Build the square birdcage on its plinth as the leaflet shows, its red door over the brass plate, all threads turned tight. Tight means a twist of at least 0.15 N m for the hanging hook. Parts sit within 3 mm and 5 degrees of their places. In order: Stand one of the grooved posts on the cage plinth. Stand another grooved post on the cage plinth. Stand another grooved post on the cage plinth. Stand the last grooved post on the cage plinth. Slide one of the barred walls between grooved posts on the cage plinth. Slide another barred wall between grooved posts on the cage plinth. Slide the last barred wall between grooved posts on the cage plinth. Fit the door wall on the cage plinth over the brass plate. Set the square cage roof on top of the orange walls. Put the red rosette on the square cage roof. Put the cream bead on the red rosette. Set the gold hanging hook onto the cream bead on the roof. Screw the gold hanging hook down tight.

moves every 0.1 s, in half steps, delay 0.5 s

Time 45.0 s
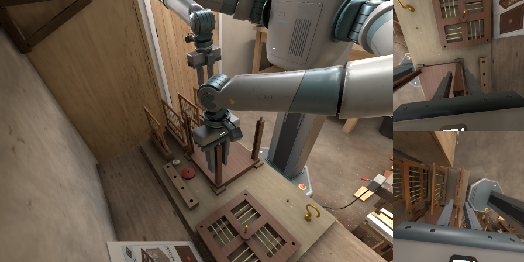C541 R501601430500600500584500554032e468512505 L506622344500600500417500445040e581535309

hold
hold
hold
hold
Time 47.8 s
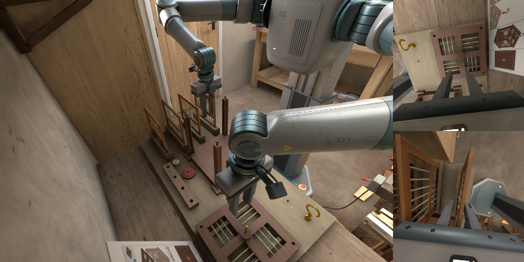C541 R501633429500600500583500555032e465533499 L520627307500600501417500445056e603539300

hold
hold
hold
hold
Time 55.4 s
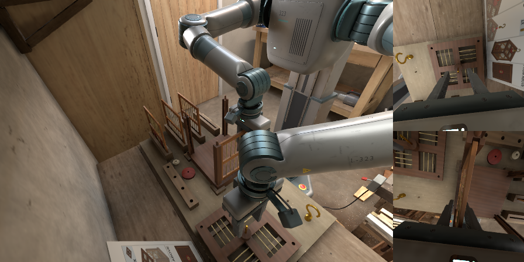C541 R531627361500600500445500584032e493541435 L521629301500600500417500445056e603538300

R492378513502514499500
R481406524502528499500
R457444553502550499500
R434474582500566500500
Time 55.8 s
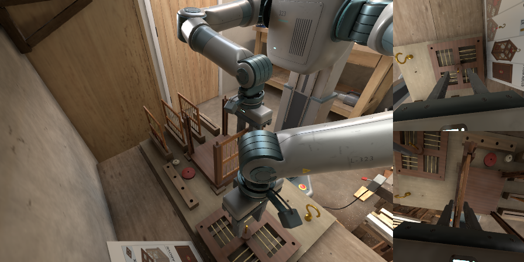C541 R531613361500600500445500584032e493531437 L521629301500600500417500445056e603538300

R416498608500580500500
R408508620500588500500e429486619
R403514624500592500500
R403516624502592499500
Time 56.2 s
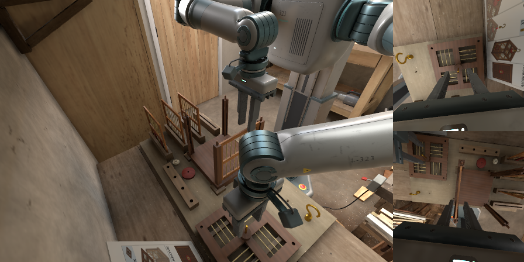C541 R529593363500600500454500589032e491520441 L521629301500600500417500445056e603538300

R403518624502592499500
R403518624502592499500
R406520621500590500500e464502628
R411518615500584500500
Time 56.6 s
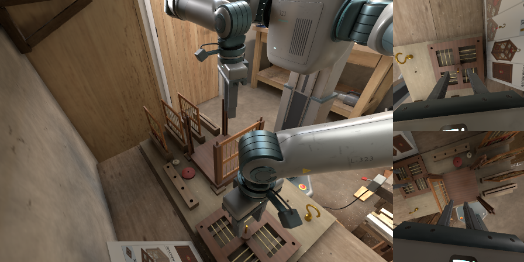C541 R514593380500600499498501600032e478517461 L521629301500600500417500445056e603538300

R426516598501572502500
R442514576503556500500
R465516547503536500500
R481518524
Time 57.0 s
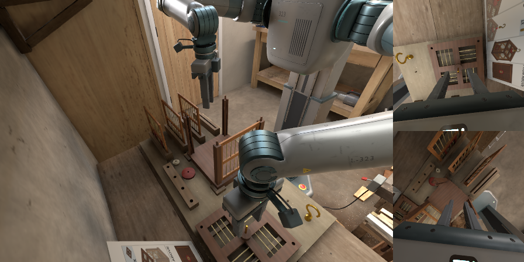C541 R498596400500600500551500586032e470518484 L521629301500600500417500445056e604538300

R494514509
hold
R502500503498500501500
R502498503
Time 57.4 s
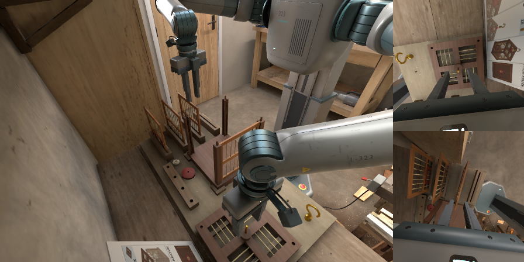C541 R485599416500600500581500559032e467518499 L521629301500600499417500445056e604538300

hold
hold
R500520503
R500548503
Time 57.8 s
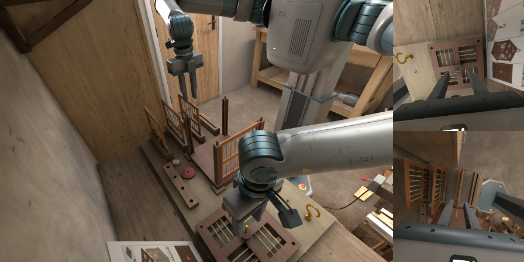C541 R484601417500600500584500555032e467519500 L521629301500600500417500445056e603538300

R501590504e492554489
R500618503e491570484
R501632504e492576483
R500626503e496574481
